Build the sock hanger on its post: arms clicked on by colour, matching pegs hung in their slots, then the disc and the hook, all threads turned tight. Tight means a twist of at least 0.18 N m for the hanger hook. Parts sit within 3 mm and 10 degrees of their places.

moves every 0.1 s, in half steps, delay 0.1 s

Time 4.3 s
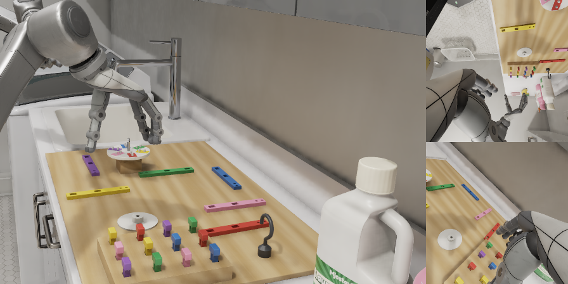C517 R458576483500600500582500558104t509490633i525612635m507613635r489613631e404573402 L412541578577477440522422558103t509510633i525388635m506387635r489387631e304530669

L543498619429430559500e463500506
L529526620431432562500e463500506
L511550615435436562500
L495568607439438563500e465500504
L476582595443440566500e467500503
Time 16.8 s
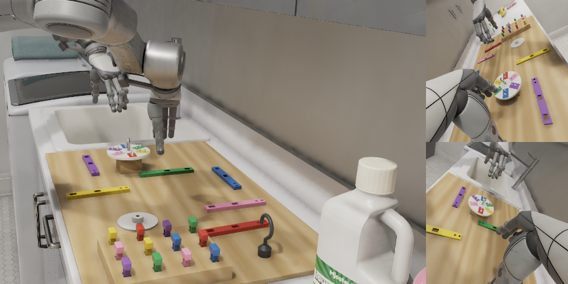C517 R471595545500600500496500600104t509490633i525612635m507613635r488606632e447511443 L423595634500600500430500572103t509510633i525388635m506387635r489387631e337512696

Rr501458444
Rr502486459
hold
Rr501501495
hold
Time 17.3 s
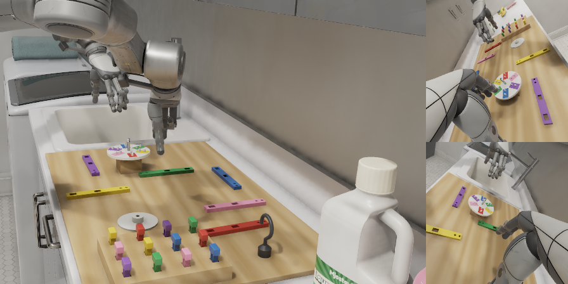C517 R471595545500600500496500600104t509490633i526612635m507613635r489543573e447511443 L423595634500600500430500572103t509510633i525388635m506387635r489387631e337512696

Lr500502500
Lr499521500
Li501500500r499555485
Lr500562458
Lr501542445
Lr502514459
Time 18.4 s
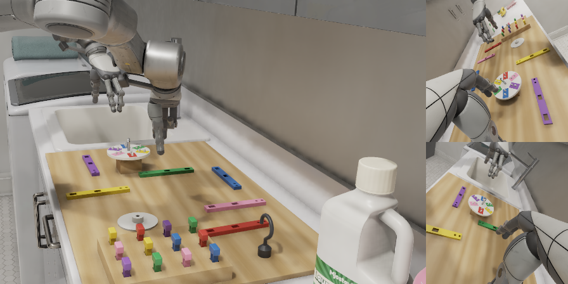C517 R471595545500600500496500600104t509491633i526612635m507612635r490544572e447511443 L423595634500600500430500572103t509510633i526388635m506387635r490457572e337512696

R571544495500484500500t502510500i500492499m500490500
R590554493500482500500t502510500m500489500
R596560492502478500500t502510500i500495499m500489500
R594560492502478498500t502510500i500493500m500490500
R592558491500480498500t502510500i500490500m500490500
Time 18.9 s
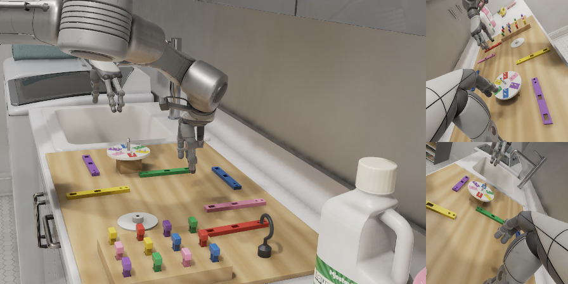C517 R490608544499600501481499598075t511507634i526599635m506597635r490544572e454523452 L423595634500600500430500572103t509510633i526388635m506387635r490457571e337512696

R586556493500480498500t502510500i500490500m500489500
R561554494500482498500t500503500i500489500m500495500e521558571
R537546497500488496500t500502500i500495500m500495500
R516526498499494496500t500502500i500495500
Rt500509499i500497500m500495499r500500499 L496498498
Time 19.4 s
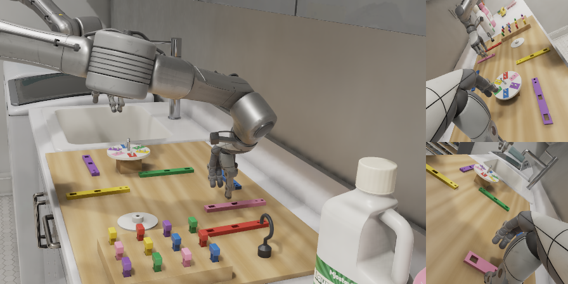C517 R510623543499600502465497594051t513517634i526584635m506584635r490544572e460539467 L423595634500600500430500572103t509510633i526388635m506387635r490457571e337512696

Rt500499500i500499500m500499500
Rt500502500i500498500m500498500
R498500500t500498500i500500501m500501500
R498508500i500500501r500500501
R498518498t500499500i500501500
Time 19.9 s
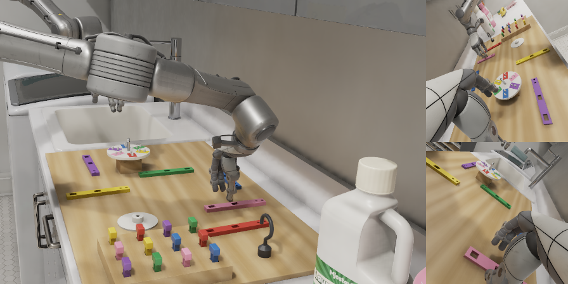C517 R510624542500600502465498593044t514521634i526581636m506580635r490544571e460540468 L423595634500600500430500572103t509510633i526388635m506387635r490457571e337512696

R498522498i500500499
R498522498
R498518498
R498514500
R498512500
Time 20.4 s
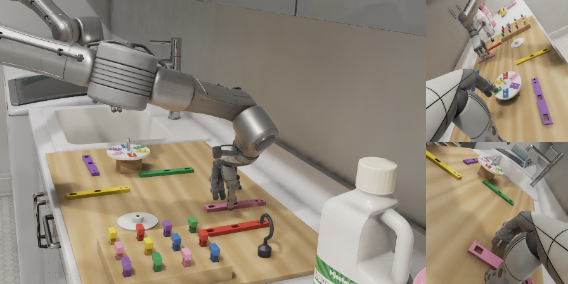C517 R511630542500600501465498594045t514520634i526582635m506581635r490544572e460544470 L423595634500600500430500572103t509510633i526388635m506387635r490457571e337512696

R496512500
hold
hold
R498504498
hold
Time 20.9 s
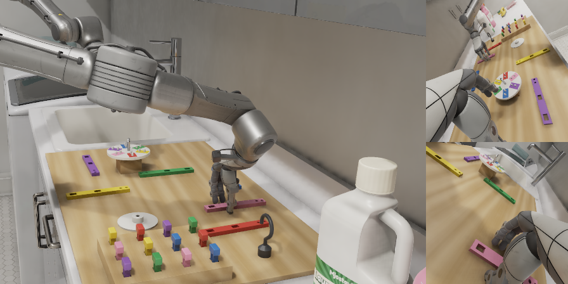C517 R511631542500600501465499593046t514520634i526582635m506581635r490544572e460545471 L423595634500600500430500572103t509510633i526388635m506387635r490457571e337512696

Ri500499500m500499500 Lt501496501i500502501m500502500
R498502498t501504500i500496500m500496500 Lt501493501i500506501m500505500
R498500498 L498496498i500505500
Ri500496500m500496500 Lt501496500i500501499m500505500
R496500500t501504500i500496500m500496500 Lt501497500i500496498m500505500
Ri500496500m500496500 Lt501497500i500495498m500505500
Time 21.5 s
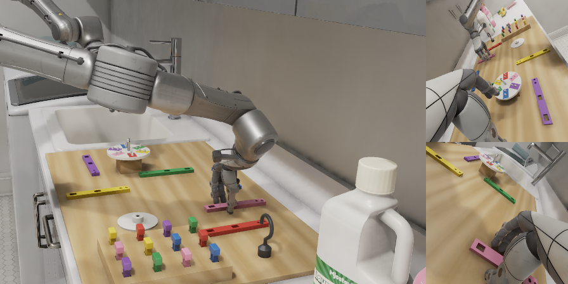C517 R511631542500600501465499594040t514521634i526577635m506577635r490544572e460545471 L423595634500600500430500572091t510503634i525397637m506393635r490457571e337512696

Rt501504500i500496500m500496500 Lt501497500i500491498m500505500
Rt501505500i500496500m500496500 Lt501497500m500505500
Ri500496500m500496500 Lt501497500m500505500
Rt501506500i500496500m500496500 Lt501497500m500505500
Rt501506500i500496500m501496500 Lt501497500m500505500
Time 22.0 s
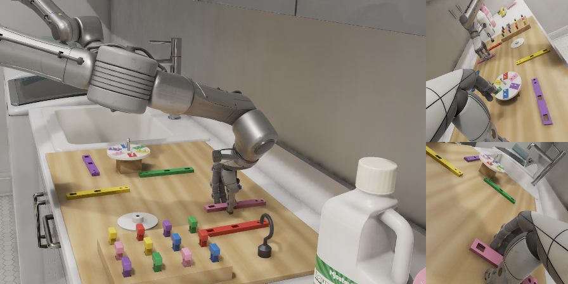C517 R511631542500600501465499594033t514522634i526571635m506571635r490544572e460545471 L423594634500600500430500572085t511498634i525391636m506401635r490457571e337512696

Rt501507500i500496500m501496500 Lt501497500m500505500
Rt501508500i500496500m500496500 Lt501496500m500505500
Rt501509499i500496500m500495500 Lm501505500
Rt502510499i500495500m500495500 Lt501496500m501505500
Rt502510499i500495500m500495500 Lt501496500m500505500
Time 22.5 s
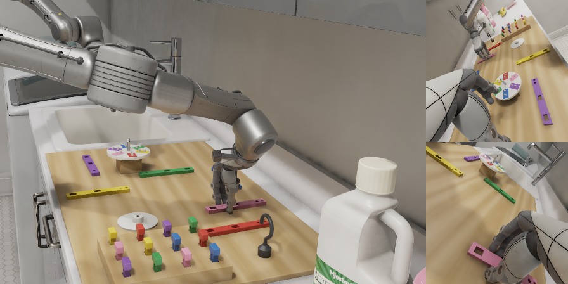C517 R511631542500600501465499594025t514524635i526565635m507565635r490544572e460545470 L423594634500600500430500572076t512492634i525390636m507409635r490457571e337512696

R496500501i500495500m499500500 Lm500505500
R496490501t501504499 Lt501497500m500505500
R492478501t501509498i499498499m500496498r500500499 Lt501496500m500505500
R475462509502494500500t501514497i498495497m500492497r500500497e501472492 L498498500m500505500
R447452520502488500500t502518496i498492497m500490496 Lt501497500m500505500
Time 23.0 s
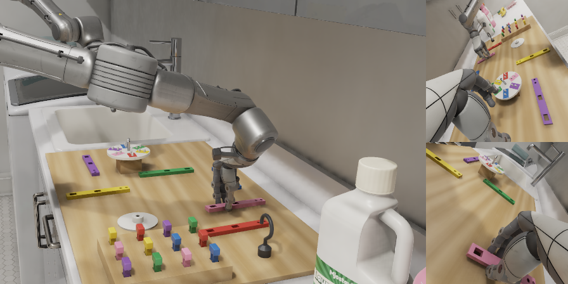C517 R510630542500600501465499594019t515527635i526561636m506563636r490544572e460544470 L423595634500600500430500572067t512487634i525390636m507417635r490457571e337512696

R415456532500484500500t501517496m499492497r500500497 Lt500497500m500505500
R392466541500482500500t501517496r500500497 Lt500497500m500505500
R381472546500482502500t501516496m499492496r499500497 Lt500497500m500505500
R379476547500480502500t501516496r499500497e502476500 Lt500497500m500505500
R379478547500480502500t501516496r500500497e505474509 Lm500505500
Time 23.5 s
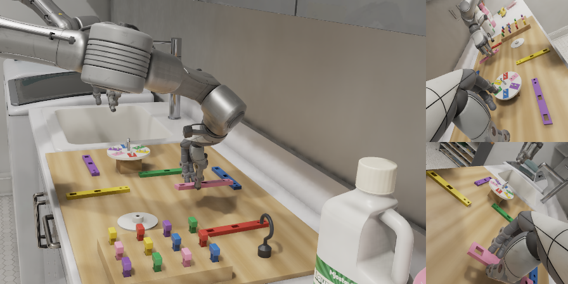C517 R488620551500600501452499588017t515528635i526561636m506562636r489544566e459535463 L423594634500600500430500572059t513483634i525390636m507425635r490457571e337511696

R379476547500480500500t501517496r500501497e506482515 L503500492t500497500m500505500
R379476547502480500500t501517496r500501497e507486521 L525506463500502500500m500505500
R379476547502480502500t501517496e510488532 L549512428500506500500t500497500m500505500
R381478546500480502500t501517496r500501498e513490540 L566514407500506500500t500497500m500505500
R381478546500480502500t501517496e514492548 L569514402500506498500m500505500
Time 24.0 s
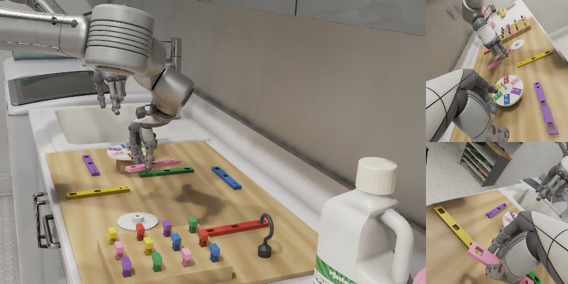C517 R456614564500600501437499577017t515528635i526561636m506562635r489545562e460528467 L428596627499600500432500573051t514479634i525390636m507433635r490457571e346514694

R381476546500480502500t500517496r500502499e515496556 L566514404500506498500t500497500m500505500
R386480544502480502500t500517496e514498562 L559516413500506498500m500505500
R407496533502484500500t500517496 L545522433500506498500t500497500m500505500
R435510524502490500500t500517496 L528526455t500497500m500505500
R464514512500494502500t500516496 L511520479498502498500t500497500m500504500
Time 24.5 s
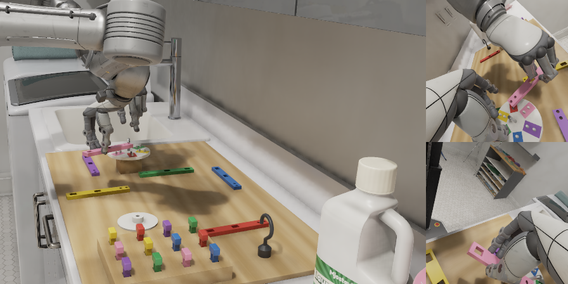C517 R428610575499600501424499565017t515528635i526561636m506562635r489547560e464526481 L445601604499600500436499577043t514475634i525390636m507441636r490457571e372523684

Rt500516496i498492497 L503506494t500497500
Rt500516496 L498498498500500498500t501497500
Rt500517496 L496498498t501497500
Rt500517496i499492497m500493497 Lt501497500
Rt499517496 Lt501497500
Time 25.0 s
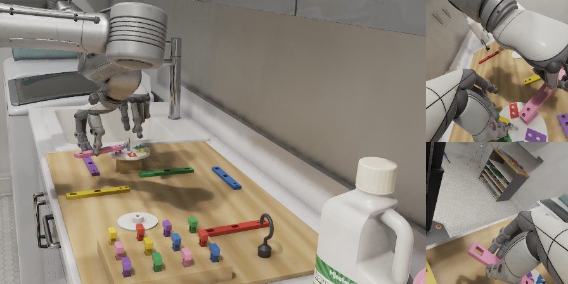C517 R423611577499600501423498563017t515528635i525561636m506562635r489547560e464528484 L447603601500600500437500577037t515471634i525390636m507445636r490457571e374526682

Rt499517496 Lt500497500
Rt499517496 L500500500t500497500
Rt499517496 L500500498
Rt499517496 Lt500497500
Rt499517496
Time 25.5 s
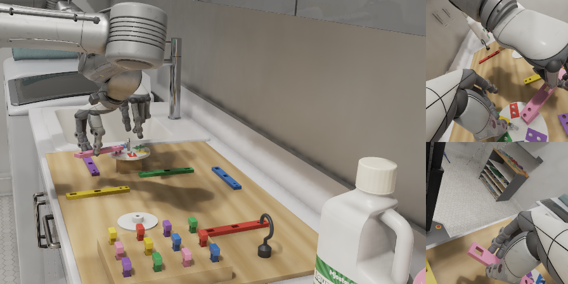C517 R424611577498600501423498563017t515528635i526561636m507562635r489547560e464528484 L447604601500600500437500577032t516466634i525390636m507445636r490457571e374526682

Rt499517496 Lt500497500
R498498500t499517496 Lt500497500
Rt499517496
Rt499517496 Lt500497500
Rt499517496 Lt500497500
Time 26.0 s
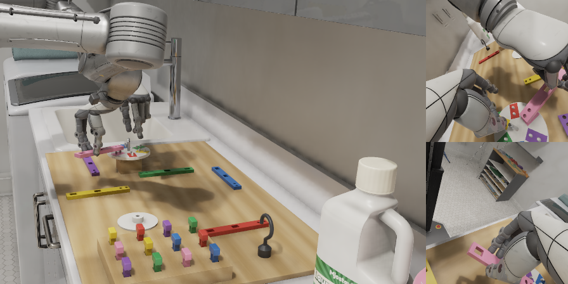C517 R424611577498600501423498563017t515528635i526561636m507562635r489547560e464528484 L448604601500600500437500577028t517462634i525390636m507445636r490457571e375526682

Rt499517496
Rt499517496 Lt500497500
Rt498517496
Rt498517496 Lt500497500
Rt498517496 Lt500497500
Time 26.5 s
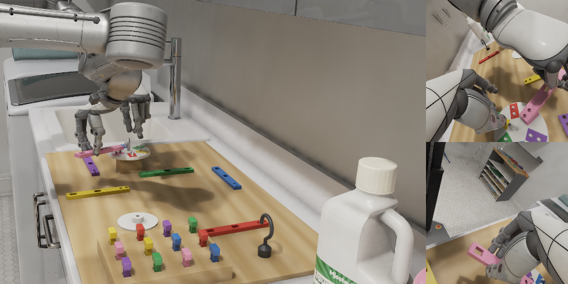C517 R424611577498600501423498563017t515528635i526561636m507562635r489547560e464528484 L448604601500600500437500577024t517458634i525390636m507445636r490457571e375526682

Rt498517495
Rt498517495 Lt500500499m500501499
Rt498517496 Lt500496498i500501500m500503498r500499499
Rt498516496 Lt500499500i501500500m500501500r500499500
Rt498516496 Li500501500
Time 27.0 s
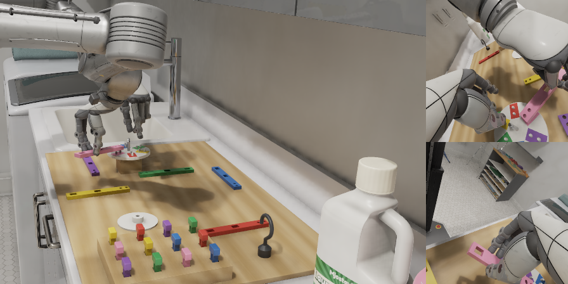C517 R424611577498600501423498563017t515528635i526561636m507562636r489547560e464528484 L448604601500600500437500577020t518455634i525393636m507446635r490456571e375526682

Rt498517496 Lt500499501
Rt498517496 Lt500498500i500499499
Rt498516496
Rt498516496 Li501496498m500500499
R498502500502502496500t498516496 L495498495t500497499i501492498m500501499
R494508501509508493500t498517496 L483500490500500498500t501492497i500495499m499504498r500500498
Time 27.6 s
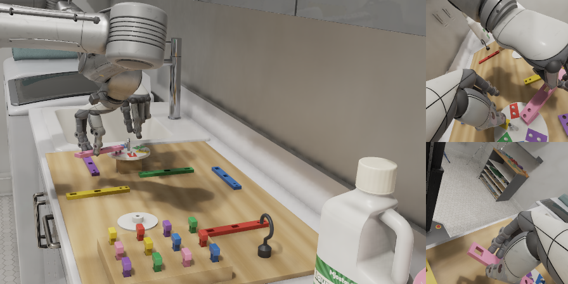C517 R424611577498600501423498563017t515528635i526561636m507562635r489547560e464528484 L448604601500600500437500577018t518455635i525397637m507445636r490456571e375526682

R490510501513510492500t498517496 L474504485t500499500i500494498m500501500r500501500
R490508499511506493500t497516496 L470510482499500496500i500501499
R494506499t497516496 L470514480
R498508500t497516496 L470522482500500496500i500504500
R498510502t497516496 L474524485500500496500i500505500
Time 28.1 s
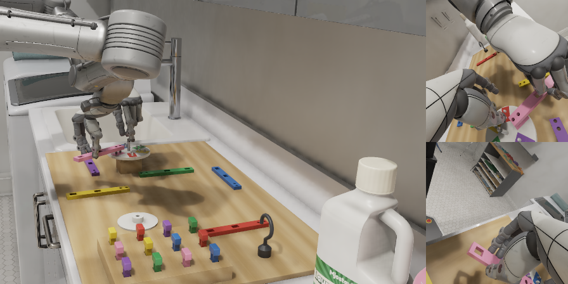C517 R423614578504600508426498567017t515528635i526561636m507562635r489547560e464532481 L442606597502600500437502577019t518454635i525393635m507445636r490457571e372532684

R498512500t497516496 L483524490i500505500
R496510500t497516496 L493522495i500504500
Rt497516496 L496520498i500504500
R498502498t497516496 L498516500i500505500
R498502498502500498500t497516495 L498514500i500505500
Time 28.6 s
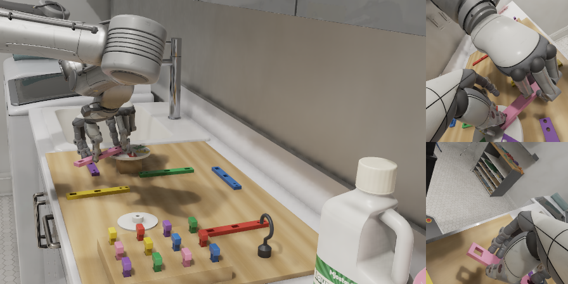C517 R423616578504600508426497567017t515528635i526561636m507562635r489547560e464534481 L439612595504600500437503577016t518454635i525400636m507445636r490457571e371540684

R496504498504500497500t497517495 L498512500i500505500
Rt497517496 L498506500i500505500
Rt497517496 Li500505500
Rt497517496 Li500505500
Rt497517496 Li500505500
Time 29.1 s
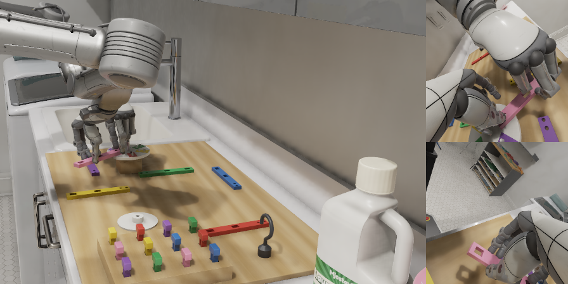C517 R423617578505599510426497567017t515528635i526561635m507562635r489547560e463535480 L439614595504600500437503577011t518454635i525408635m507445636r490457571e370541683

Rt497517496 L498508500i500505500
R498500500t496517495 L498514500i500505500
R498500500502502498500t496517495 L498522500i500505500
R498502500t496517495 L498530500i500505500
Rt496517495 L500534500i500505500
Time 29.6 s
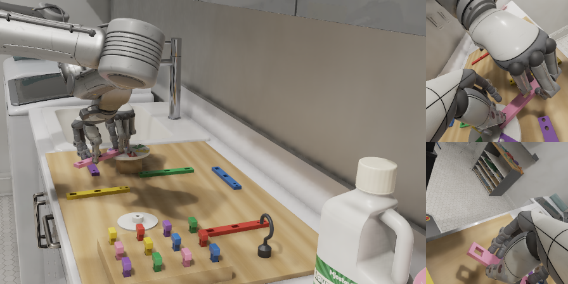C517 R423617578506599510426497567017t515528635i526560635m507562635r489547560e463536479 L439614595504600500437503577007t518454635i525416636m507445636r490457571e370542683

Rt496517496 Li500505500
Rt496517495 L500528500i500505500
R502492500496500503500t496517495 L500510500i500505500
R502488502493500505500t496517495e506472519 L500488500i500505500
R500486502t496517496 L500460500i500505500
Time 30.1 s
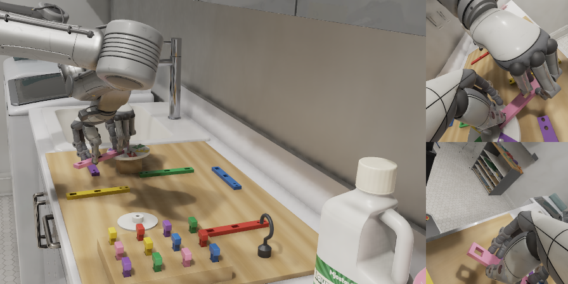C517 R423617578505599510426497568017t515528634i526560635m507562635r489547560e463536480 L439614595504600500437502577003t518454635i525424636m507445636r490457571e371541683

R498488500t496517496 L496442500i500505500
Rt496517496 L492458499i500505500
Rt496517496 Li500505500
Rt496517496 Li500506500
Rt496517495 Li500506500
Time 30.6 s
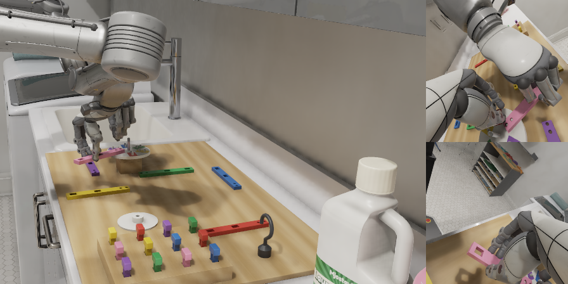C517 R423616578504600508426497568017t515528634i526560635m507562635r489547560e464533481 L438606595504600500437503577000t518454635i525432636m507445636r490457571e370535684

Rt497511497i499495498m500496498 L506494499500502500500t499505500i500506500m500495500
R496502498t499503500i500499500m500499500 L522480499500508500500t499508500i500501500m500492500e526460487
R496506498t500499500i500501500m500501500 L546476502500512500500t498511500i500495500m500489500
L578496506500516502500t498511500i500491500m500489500
Ri500501500m500501500 L602520507500520502500t498511500i500489500m500489500
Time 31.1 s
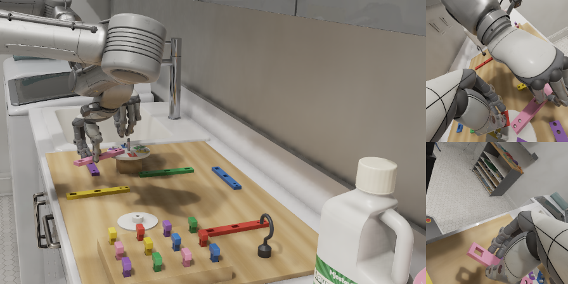C517 R423616578504600508426498568020t514526635i526561636m507562636r489547560e464534481 L444604596504600499440503580008t516462635i525437636m507437636r490457571e374529682

Rt500499500i500501500m500501500 L610538508500522502500t498511500i500489500m500489500
R498490500t499497500i500504500m500504500 L606548507502520502500t498511500i500489500m500489500
R498464500500498500500t499494500i500510500m500510500r500498504 L592560505500520500500i500492500
R503436494498496502500t499493500i500514500m500513500r500497507 L568570504500520500500
R517416480494492501500t500497500i500511500r500497507 L538568505500516500500
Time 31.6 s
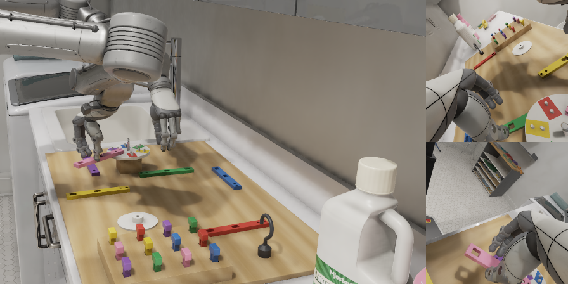C517 R423613578504600508426497567028t514523635i526566636m507568636r489546561e464531481 L472614598501600499457502590042t514478635i525420636m507420636r490457571e393532666

R531408464490488503500t500500499r500499506 L514554502500512500500
R542418451489484505500t500503500e490438470 L500530500
R540436453489486505500r500500503
R524466473494492503500t500503500
hold
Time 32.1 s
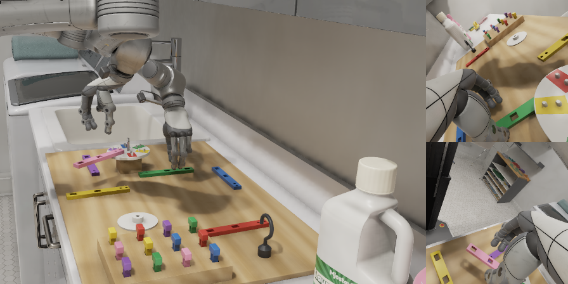C517 R432593568501600502419500559040t514521634i526577636m507578636r489544570e461514473 L477625598500600498465502594044t514479635i525418636m507419636r490457571e397544658

R500500502
hold
hold
hold
R494498497 L496496500
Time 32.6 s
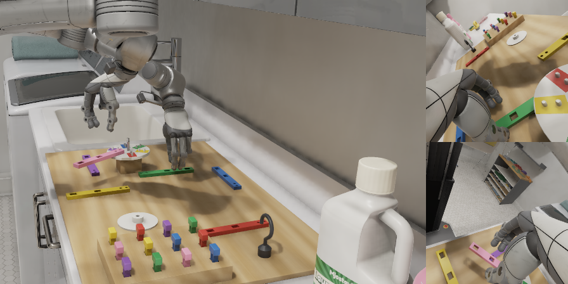C517 R433592567500600500419500558038t514523634i526577636m507578636r489544571e461514473 L477626598500600498465502594044t514479635i525418636m507419636r490457571e397544659

hold
hold
R496498501t500501500i500499500m500499500 L496512501t501496500i500501500m500501500
R496496501t501504500i500495500m500495500 L496526503t501493500i500505500m500505500
Rt501505500i500494500m500494500 L496528503t501492500i500506500m500506500
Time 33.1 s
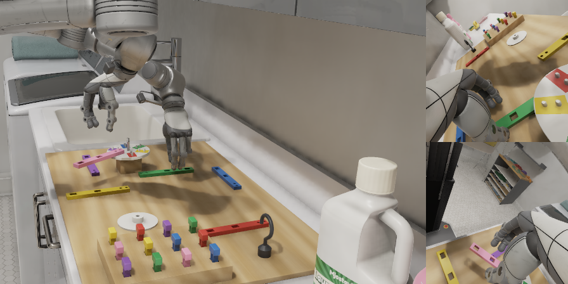C517 R433592567500600500419500558038t514523634i526577636m507577636r489544571e461514472 L477626598500600498465502594043t514479635i525419636m507419636r490457571e397545659

Rt501505500i500494500m500494500 L498518502t501493500i500506500m500506500
Rt501504500i500494500m500494500 L496510500t501494500i500506500m500506500
Rt501504500i500494500m500494500 L496504500t501495500i500506500m500506500
Rt501504500i500494500m500494500 Lt501494500i500506500m500506500
Rt501504500i500494500m500494500 Lt501493500i500506500m500506500
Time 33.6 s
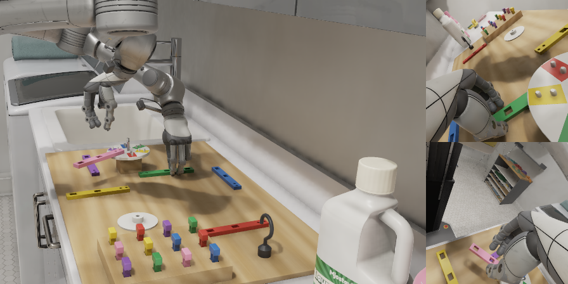C517 R433592567500600500419500558021t515530634i526568636m507568636r489544571e461514473 L477631599500600498465502594025t515470635i525428636m507429636r490457571e396548658

Rt501504500i500494500m500494500 L496502498500500500500t501492499i500506499m500506499
Rt501504500i500494500m500494500 Lt501496499i500506500m500501500
Rt501505500i500494499m500494499 Lt501490497i500503499m499503498
Rt501505500i500494499m500495499 Lt502484495i499505498m499505497r500499497
Rt501505500 Lt503479494i499506497m499507497r500500497
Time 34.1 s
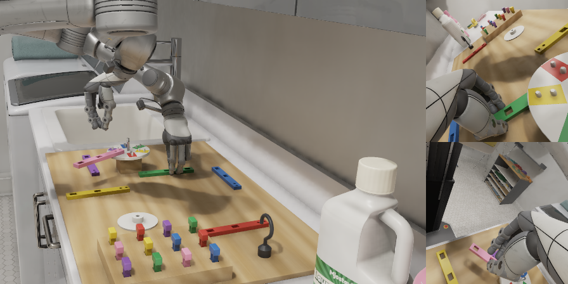C517 R433592567500600500419500558005t516537634i526558636m507558636r489544571e461514473 L477631599500600499465501594019t515469635i526434636m507433636r490457571e397548657

Rt501504500 L496502498t502480495r500500497
Rt501504500 Lt502481495i499507498r500500497
Rt501504500 L497500496t502481495r500500497
Rt500501500i499500500 L497490496t502481494r500500497
Rt500505498i499498499m500497499r500500499 L497480494t502482494r500500497
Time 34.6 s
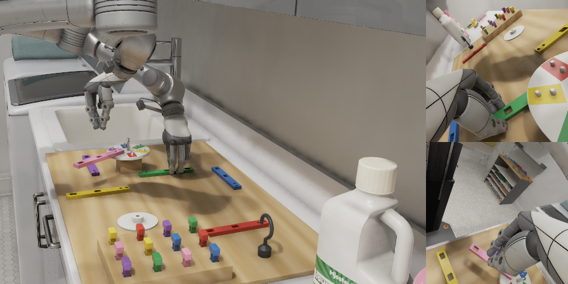C517 R433592567500600500419500558000t517543634i526555635m507555635r489544571e461514473 L477631599500600499465501594017t516467635i526433635m506433635r490457566e397548657

Rt501510496i498495498m499495498r500500497 L502480482t502482494i498508497m500508497r500499497
Rt501514495i498493498m499493497r500500497 L508484469t501483495i498509497e519490476
Rt500505498i499497499m500498499r500500497 L505462474500494498500t501483495r499499498
R499500506t500502499i500498499m501500500r500500497 L499430494500486498500t501483495r499499498
R503508541r500500497 L492398517500476500500t501483495
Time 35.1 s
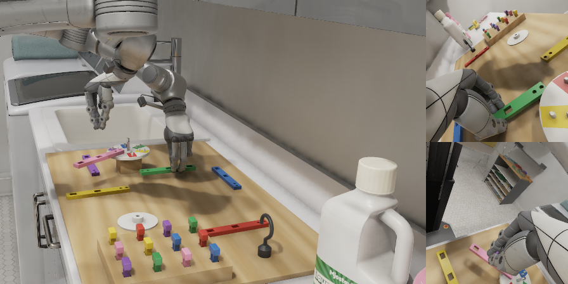C517 R433592567500600500419500558000t518545634i525554635m506552634r489544568e461514472 L479626594501600499463501593017t516466635i525433635m507433635r489456562e399543656

R508518578r500501498 L481388536500468500500t501483495r500498499
R514522600i499498500m499499500e518526601 L469410569498464500500t501483495e456412559
R515522605e511524602 L456450595498464500500t501483495e437432567
R513522602 L448490610500464500500t501483495e427464567
R513524592 L448520606500466502500t501483495e432492558
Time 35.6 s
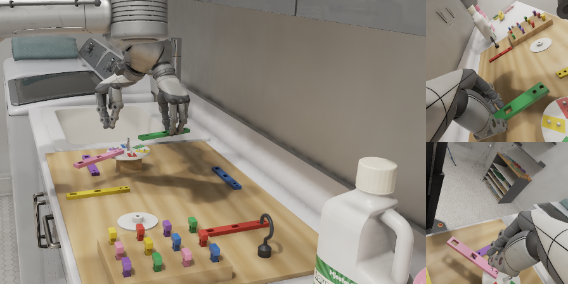C517 R436596586499600500419500558000t517544634i526555636m507553635r489545565e465519491 L473603607502600499439502579017t516466635i525433635m507433635r489453560e388521671

R510528568 L460536582500470502500t501483495
R507528539 L473538551500478500500t501483495
R502520514 L485526520t501483495
L494508503t501483495
L499498496500500500500t500483495
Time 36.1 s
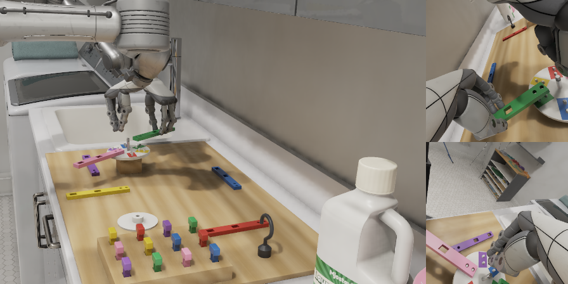C517 R439603602500600500419500558000t517544634i525554636m506553635r489545565e464526507 L465611627502600499423502563017t516466635i525433635m507433635r489453560e375522682

Lt500483495
Lt500483495
Lt500483495
Lt500483495
R500498498 L499500494t500483495
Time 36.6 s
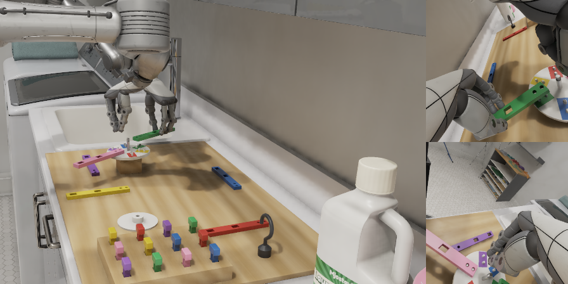C517 R439603602500600500419500558000t517544634i525554636m506553635r489545565e464526507 L465611627502600499423502563017t516466635i525433635m507433635r489453560e375522682

R500498496 Lt500483495
Lt500483495
Lt500483495
Lt500483495
Lt500483495
R505500505 L496502498t500483495
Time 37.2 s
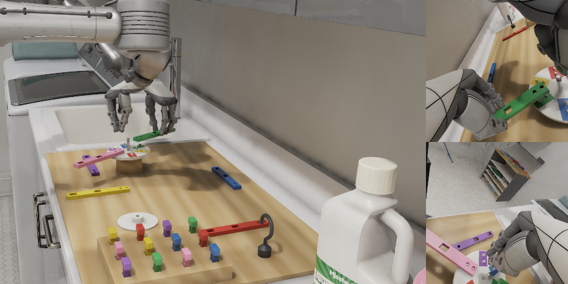C517 R439603602500600500419500558000t517544634i525554636m506553635r489545565e464526506 L465611626502600499423502563017t516466635i525433635m507433635r489453560e375523682

R522502515500500502500 L494506499502500496500t500483495
R533506522 L492508501t499483495
R535510527498500504500 L494506499t499483495
R535516527 L498506498t499483495
R535520525500500502500e491526537 L498508498t499483495
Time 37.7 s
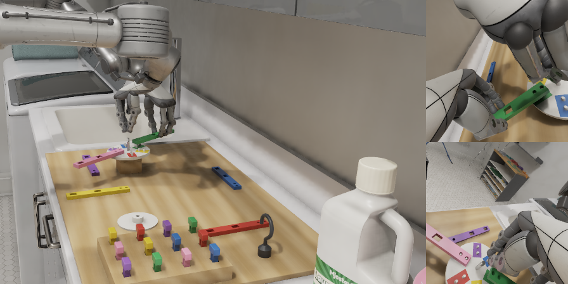C517 R445605606498600499419499558000t517544634i525554636m506553635r489545565e464530511 L464613627503600500423503563017t516466635i525433635m507433635r489453560e374525682

R528522518 L498510498t499483495
R513522508500500500500 L497510496t499483495
R500522500 L497508496t499483495
R499518496 Lt499483495
R499514496 L498502498498500502500t499483495
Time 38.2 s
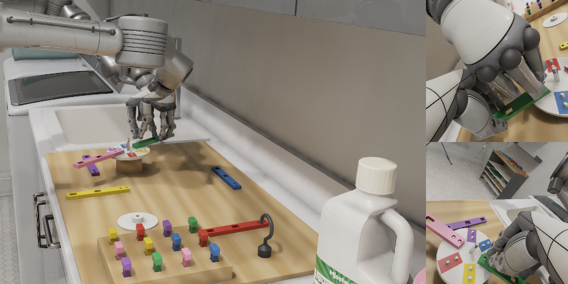C517 R451611610496600499419498558000t517544634i525554636m506553635r489545565e462535517 L464615627503600500423503563017t516466635i525433635m507433635r489453560e374527682

R499514496 L498506500493500505500t499483495
R498510498e497510506 L500506500493500505500t499483495e520486484
R498504498e499504510 L500502498496500503500t499483495
Rt500505499i499497499m500499499 Lt499483495
Rt500506499m500498499 Lt499483495
